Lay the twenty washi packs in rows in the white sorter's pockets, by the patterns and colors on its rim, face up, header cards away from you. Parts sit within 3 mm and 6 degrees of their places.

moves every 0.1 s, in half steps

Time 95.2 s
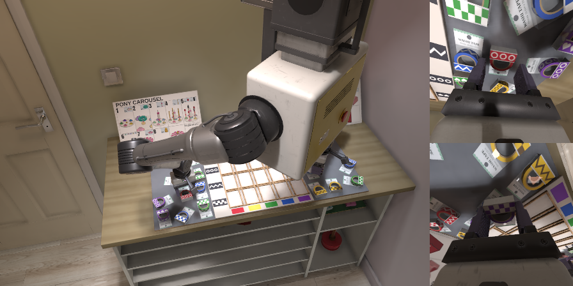C543 R596780500501600500453500412050e628682558 L455787481500600500406500466056e433682428

R442506449501582502500
R442512449501582502500
R445518450500580500500
R449520457500570500500e481554460
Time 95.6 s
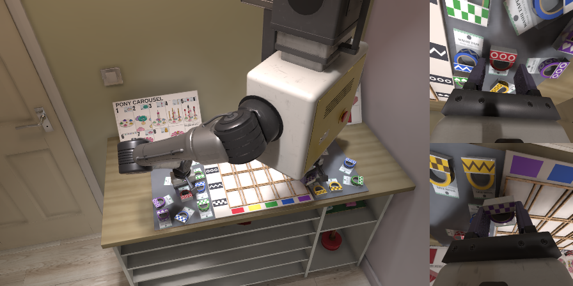C543 R584783489500600500411500455050e625695549 L455787481500600500406500466056e433682428

R459518464500558500500
R472512476500540500500
R484508485500524500500
hold
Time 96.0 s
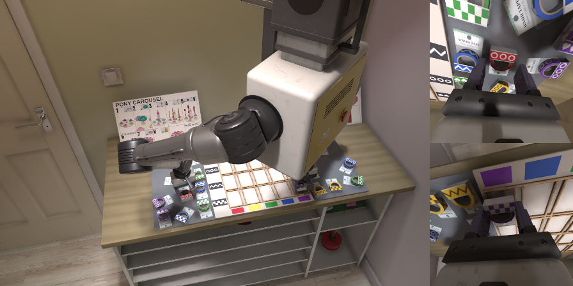C543 R578786485500600500402500480050e623703543 L455787481500600500406500466056e433682428

R497500499500502500500
hold
hold
R500510500 L500512500
R500520500 L500522500
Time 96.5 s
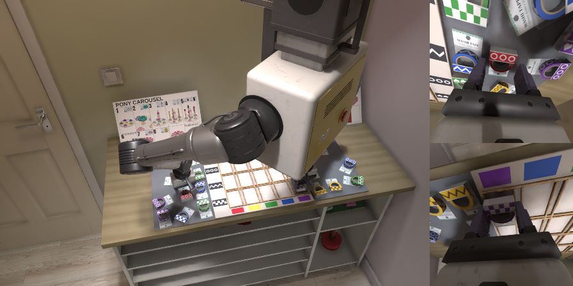C543 R578787485500600500402500480050e622703543 L455789481500600500406500466056e433683428

R502524499500502500500 L502526499
R500522500 L500524500
R501516502 L500520500
R500510500500500500511 L500512500500500500493
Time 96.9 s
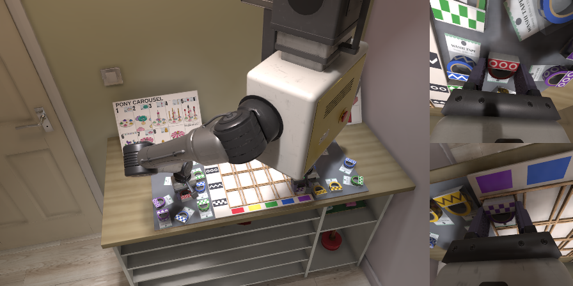C543 R578791485500600500402500481050e621705541 L455794480500600500406500466056e436686429

R500506500 L500506500
hold
hold
R500498500 L500498500
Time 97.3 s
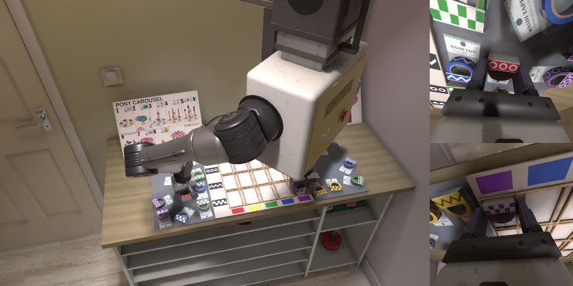C543 R578792485500600500402500481061e621705541 L455794481500600500406500466050e436687429

R500486500 L500486500
R503474501500498500500 L500472500
R510462503500494500500 L501458504
R526454505500488500500 L507450506500502500500
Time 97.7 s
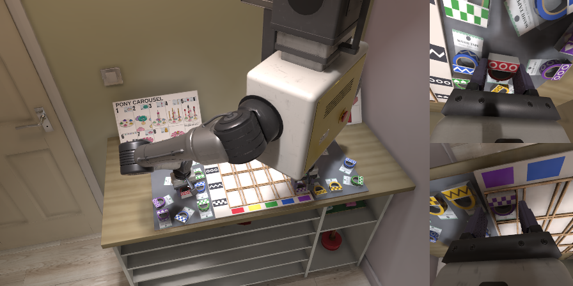C543 R580785485500600500402500478061e623703543 L456787481500600500406500466050e434683428

R550460509500476500500 L522452517
R575472512500464500500 L538462533500504500500
R596486517500454500500 L560480550500506500500
R610496520500446500500 L575492563500508500500
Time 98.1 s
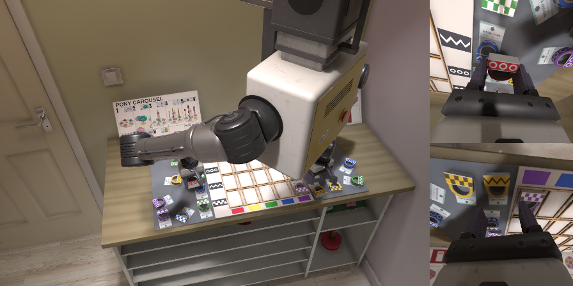C543 R597780488500600500413500451061e630692548 L466780489500600500405500470050e434680433

R619500521500444500500 L589500571499508498500
R620502518500442500500 L591502577500508500500e562518579
R619508519500442500500 L594506578500510500500e573518579
R617516520500444500500 L590512575500510500500e578524571
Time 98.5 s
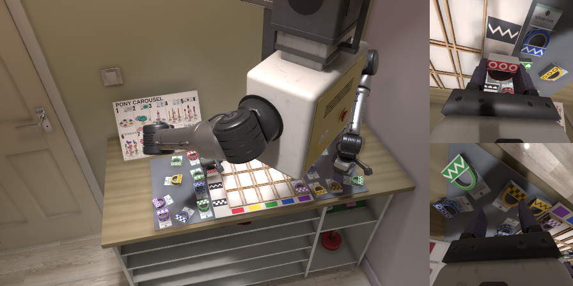C543 R623781492500600500443500418061e637681551 L486781506500600500403500476050e447685450

R603524517499452498500 L580520564500508500500e580528557
R582528512499460498500 L565522552500506500500
R555524509500472500500 L542516537
R534516506500484500500 L526512522500502500500
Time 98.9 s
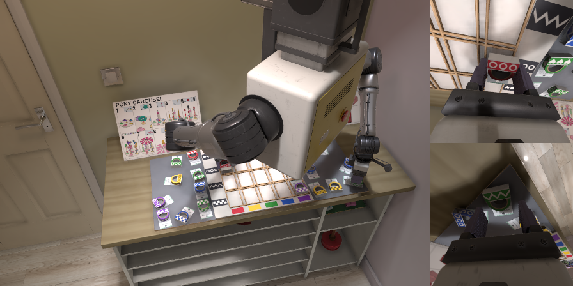C543 R640787495500600500467500406061e640680550 L499785516500600500402500480050e463690460

R514508503500492500500 L510506509
hold
hold
L500500500
R500502500 L500502500
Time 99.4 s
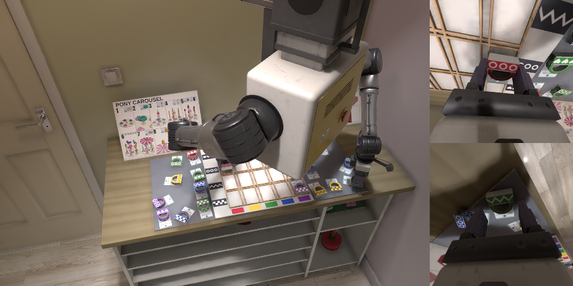C543 R641787495500600500469500405061e640680550 L499786517500600500402500480050e465691461

R499510498 L500510500503500501500
R499520498 L497520499
R499526498 L499524498
R500524500 L500520500502500499500
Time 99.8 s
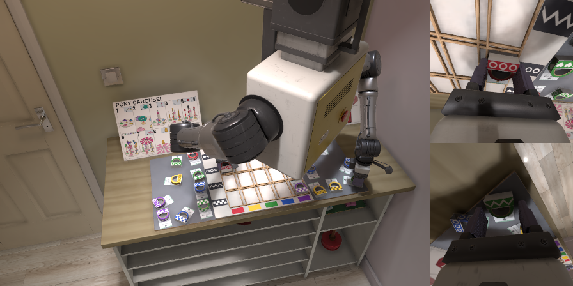C543 R640791495500600500469500405061e639683548 L499789516499600501402500480050e467693460

R500518500 L501516502
R500512500500502500489 L498512501500500500511
hold
hold
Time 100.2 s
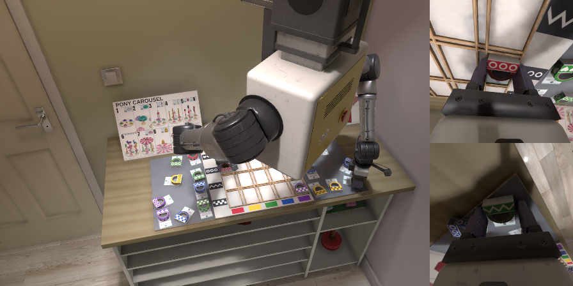C543 R640794495500600500468500405055e639685547 L499792517500600501402500480050e469695460

R500500500
hold
hold
R500498500 L500498500
R500488500 L500488500
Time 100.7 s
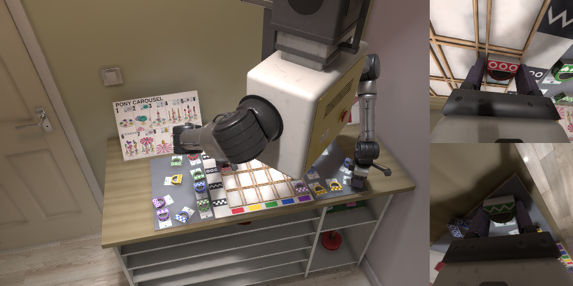C543 R640794495500600500468500405050e639685547 L499792517500600501402500480061e469695460

R500474500 L499474498
R496458501 L496460495
R489450500500502500500 L493454488
R473452502500508500500 L488460475e454468492
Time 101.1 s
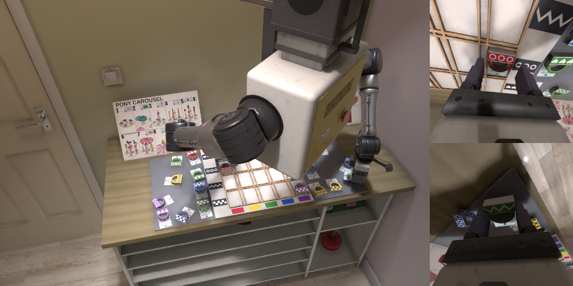C543 R639785495500600500467500405050e640679550 L498784515500600501402500480061e462690459

R449462502500516500500 L483472461500498500500
R418480503500524500500 L477486451
R395494506500530500500e473516514 L474498443
R383500506500534500500e464528512 L473502440497498499500
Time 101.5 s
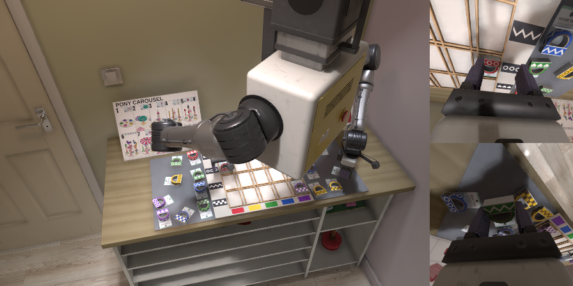C543 R623780496500600500452500412050e638678553 L494780505500600502402500479061e452686454

R374500507500538500500 L473500440498496501500
R372500506500538500500 L473500440500496500500
R372502506501538502500 L473502440
R372502506501538502500 L473502440500498500500
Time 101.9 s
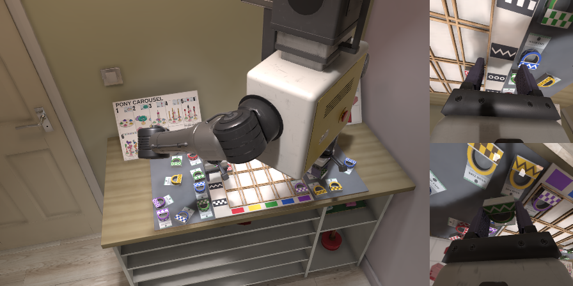C543 R595780497500600500429500430050e629686554 L488780492500600501403500477061e443684444

R374502505500538500500 L473502440500496500500
R372504506500538500500 L471504440
R372508506500538500500 L471510440498498501500e475506445
R374512507500536500500 L473518440498498501500e481518434
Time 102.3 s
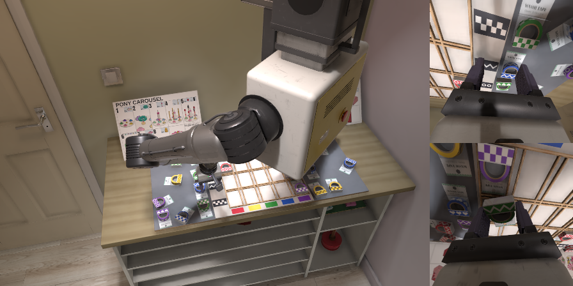C543 R567781499500600500411500454050e615697553 L481781479499600501403500475061e436684433

R378518506501536502500 L475524441500498500500e485518437
R391518505501532502500 L476522449500498500500
R410514506500526500500 L482520458
R440510506500518500500 L487514473499498498500
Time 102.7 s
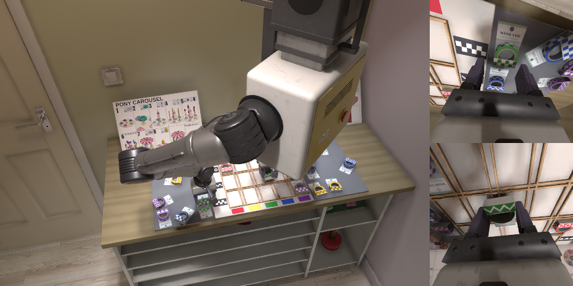C543 R543785500500600500403500476050e601707549 L476786467500600501403500474061e433687422

R465508503500512500500 L493510481
R485504501 L497504493
R496500501
hold
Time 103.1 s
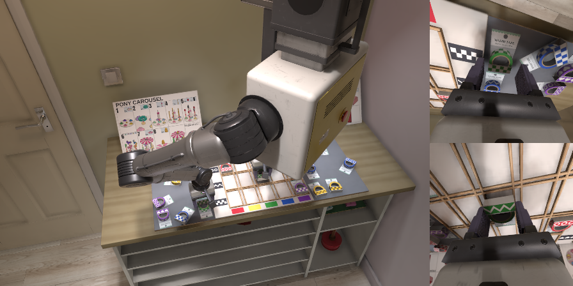C543 R538786501500600500402500481050e598709547 L475787465500600500404500473061e433687420

hold
R502510499 L500510500
R503520501 L502522499501498502500
R502524499 L504526499
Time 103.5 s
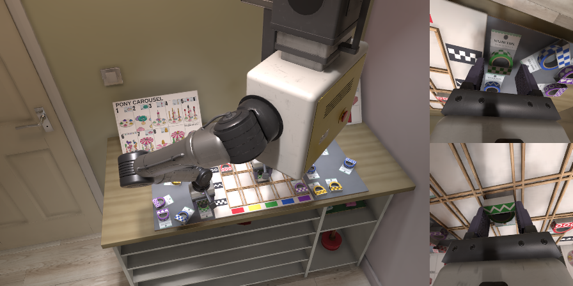C543 R539788501500600500402500481050e598709547 L475790465500600501404500473061e434688420

R500522500 L502522499
R500516500 L498516501
R500510500501498502510 L498510501500500500489
L503506501
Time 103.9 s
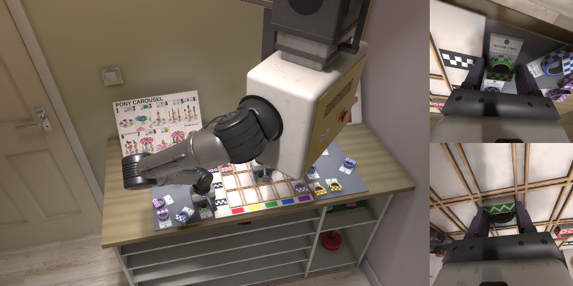C543 R539792501500600500402500481050e597710546 L475793465499600501404500472061e436691421

R500502500500500500500
L500500500
hold
hold
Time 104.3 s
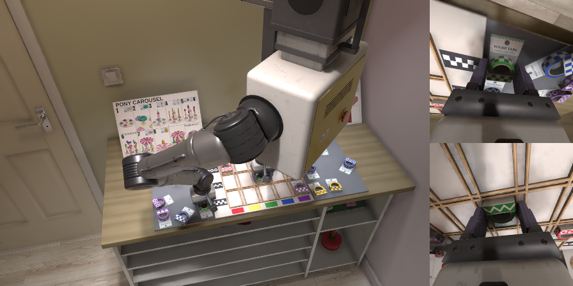C543 R539792501500600500402500481060e597710546 L476794465499600501404500472050e436691421

R500498500 L500498500
R500486500 L500486500
R500474500 L500474500
R507462502500502500500 L500460500
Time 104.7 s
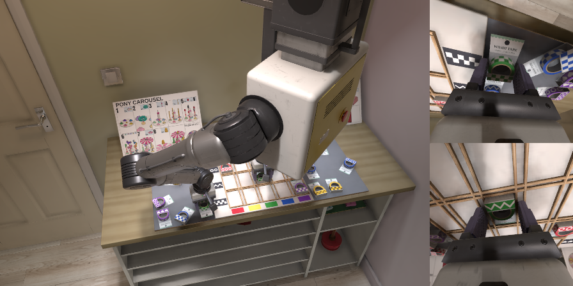C543 R539789501500600500402500481060e598709547 L476791465499600501404500472050e435689420

R519454504500506500500 L504450500500494500500
R540460508500510500500 L514452503500480500500
R558472512500514500500 L528464506498466501500
R578488515500518500500 L544482509499448498500
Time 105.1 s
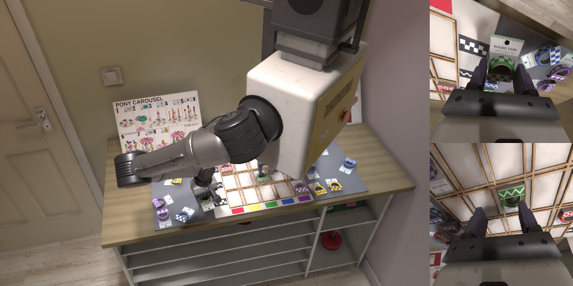C543 R547781502500600500401500488060e606704550 L479781466499600500409499459050e432687419

R588496518500520500500 L556494511500430500500
R594500518499522498500 L562500511500420500500
R595500519500522500500 L567500513500416500500
R593502518500522500500 L567502513500414500500
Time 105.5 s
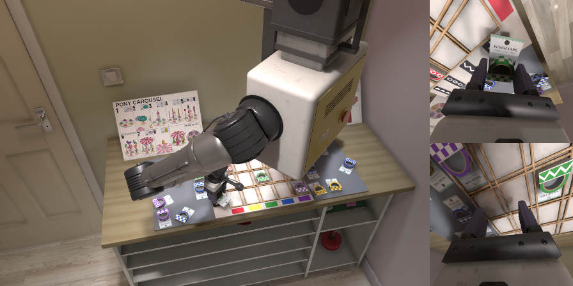C543 R567780506500600500400500504060e622694552 L492780468500600500446499416050e440698416

R594500518500522500500 L567502513500414500500
R593500518500524500500 L566500511500412500500
R595500519500524500500 L566500511500412500500
R594502518500522500500 L567500513500414500500
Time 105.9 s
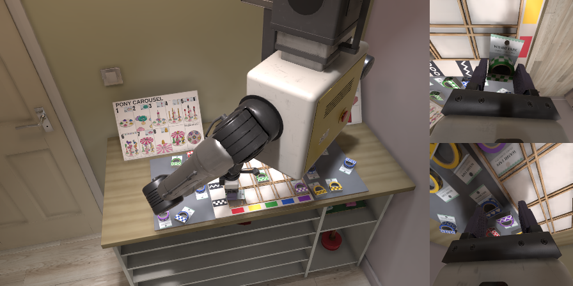C543 R587780510500600500402500522060e634682553 L506780471500600499510499400050e453711413

R595502519500522500500 L565502514500414500500
R593502520500522500500 L567504513501414502500
R593504518500522500500 L566506511501412502500e578542492
R594510518500522500500 L567508513500412500500
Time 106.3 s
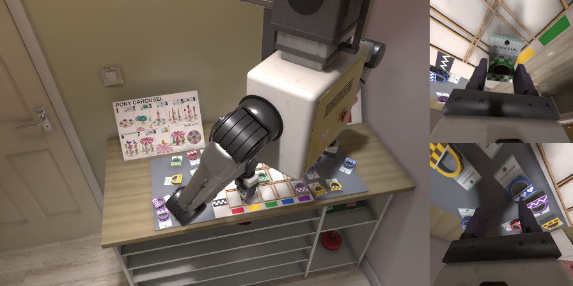C543 R608781514500600500407499538060e642671554 L521781473500600499569499427050e470721411

R593516518500522500500 L565512514500414500500
R593518518500522500500 L566514511500416500500
R593520518499522498500 L564516510500416500500
R580518514499520498500 L556514511501426502500
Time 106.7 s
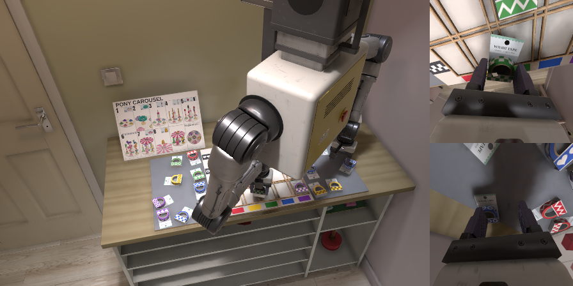C543 R629785518500600500415500553060e646666552 L535784476501600499599499484050e491728408

R564514512500516500500 L547512510501440502500
R544510509500510500500 L531508508502458499500
R526506505500506500500 L519504504502476499500
R510504503 L506502500500488500500
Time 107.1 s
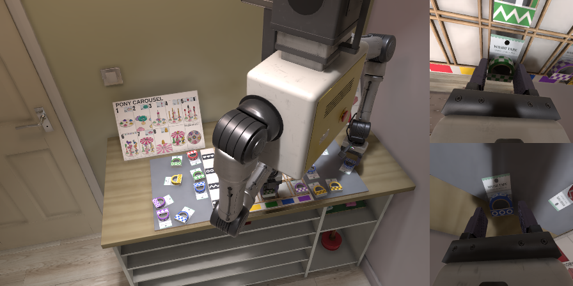C543 R639787520500600500420500560060e648665551 L543786478501600500598499518050e502730407

hold
L500500500
hold
hold
hold
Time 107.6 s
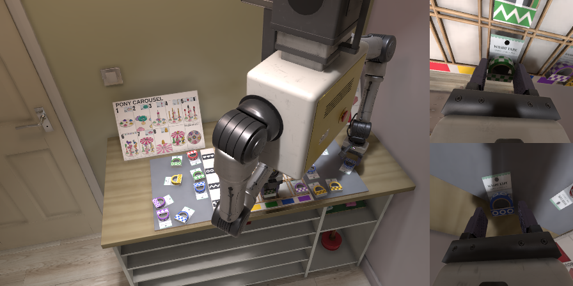C543 R640787520500600500420500560060e648665550 L543786478501600500598499520050e503730407

R500510500502502499500 L500508500
R499522498 L500518500501502502500
R497526499 L501522497
R498524501 L502518499
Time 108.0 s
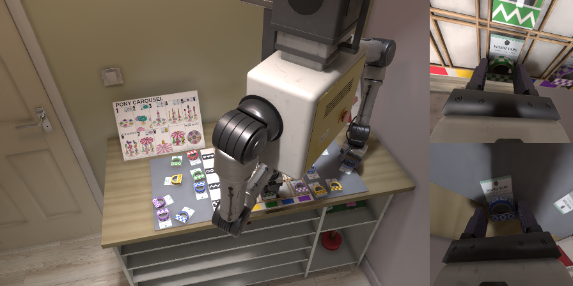C543 R639792520500600501421500561060e648669549 L543790477500600500598500519050e503730407

R500518500e493516498 L501514502
R502512499500500500489 L500510500500500500510
hold
hold
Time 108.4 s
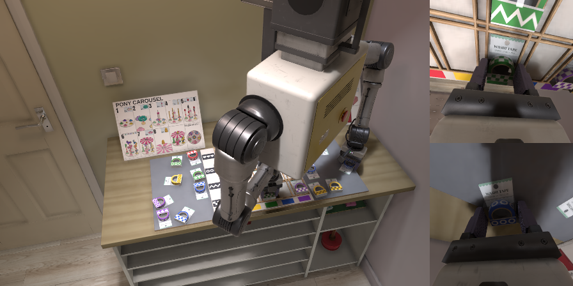C543 R640794520500600500421500561055e647671548 L543791478500600500598500519050e504730408

R501500502
hold
hold
R500498500 L500498500
R500488500 L500488500
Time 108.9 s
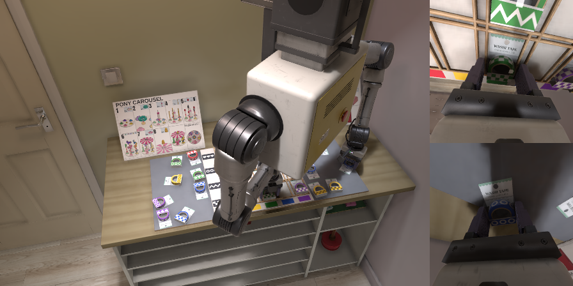C543 R640794520500600501421500561050e647671548 L543791478500600500598500519060e504730408

R500474500 L498476501e488500502
R498458501500502500500 L489462504500506500500
R492448501500506500500 L473454508500514500500
R474452504500518500500 L451462512500524500500
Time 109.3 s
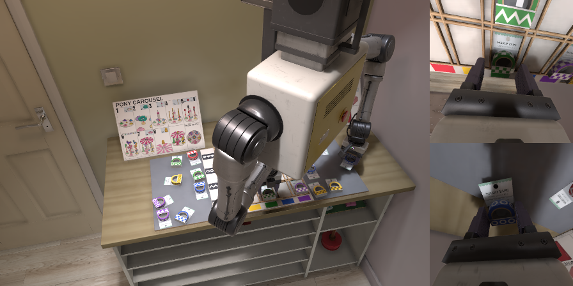C543 R639785520500600501422500563050e647664552 L541783478500600500599500514060e499730408

R454462503500534500500 L427476517498536501500
R429480504500552500500 L403488522498548501500
R410494506500566500500 L390496527500558500500
R396500508498576501500 L380500528500562500500
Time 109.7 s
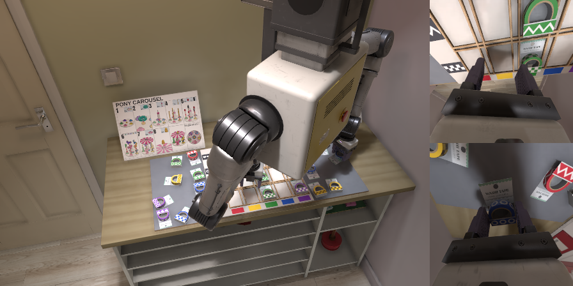C543 R625780521501600501450500587050e645662554 L522780483500600500598500479060e482726412

R391500507498580501500 L380500528500560500500
R390500508500582500500 L382500528500560500500
R389502506500582500500 L384500527500562500500
R390502508500582500500 L382500528500562500500
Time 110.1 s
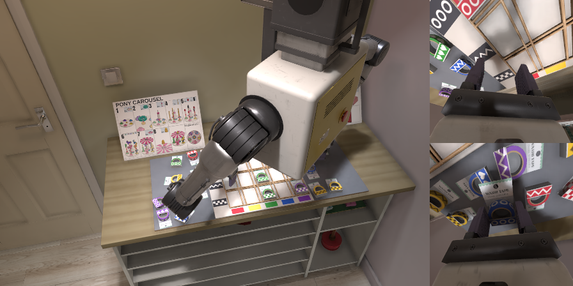C543 R600780523501600500510500599050e643671553 L495780489499600500578500437060e463716417

R390502510500582500500 L383500530499562498500
R390504508501582502500 L382506528499562498500
R390508508501582502500 L382510528502562499500
R391514507500580500500e459580471 L384516527502560499500
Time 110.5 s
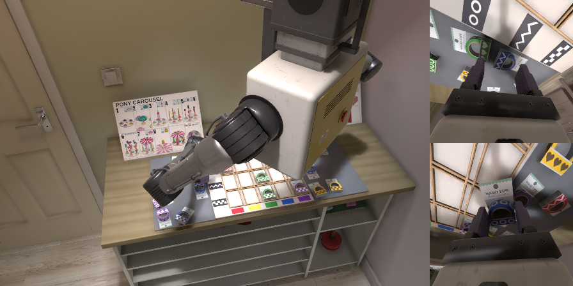C543 R576781525500600500567500574050e637686548 L469781496500600500541500409060e450706422

R394518508500578500500e451582467 L387520528500560500500
R407518508500570500500e454574464 L402522524501554502500
R425516505500558500500e459560466 L419520518501544502500
R450510504500540500500 L447514512500530500500
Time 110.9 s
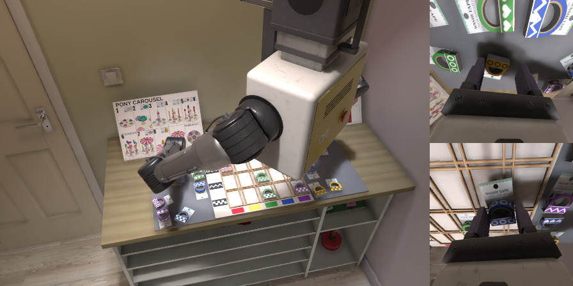C543 R556785526500600499596500530050e627702541 L447786501500600500503500400060e448700429

R469506503500524500500 L467508508500518500500
R488502502 L489504504
R497500499
R500500500503500501500 L500500500
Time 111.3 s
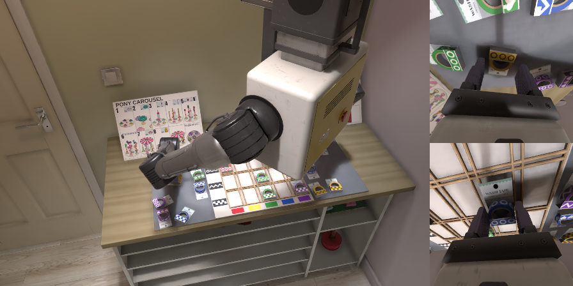C543 R551786527500600499598500519050e625705539 L443787502500600500495500400060e448699432

hold
R502500499500500500500
R501502502 L500502500
R501510502 L500512500500502500500
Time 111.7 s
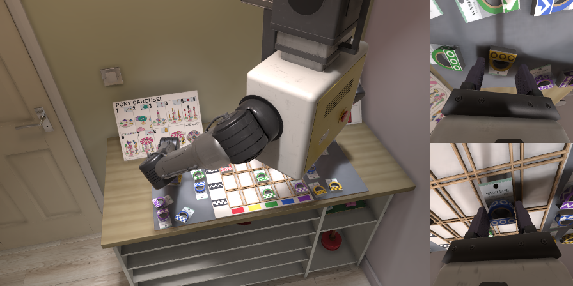C543 R552786527500600500598500519050e625705538 L443787502500600500495500400060e448700432

R500520500500498500500 L500522500501502502500
R500524500 L500526500
R500522500 L500526500
R501516502 L500518500
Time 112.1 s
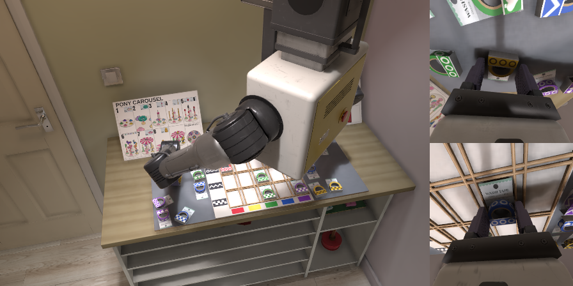C543 R551790527500600500598500520050e623707537 L443792502499600500494500400060e452701434

R500512500500500500510 L500512500500500500489
hold
hold
hold
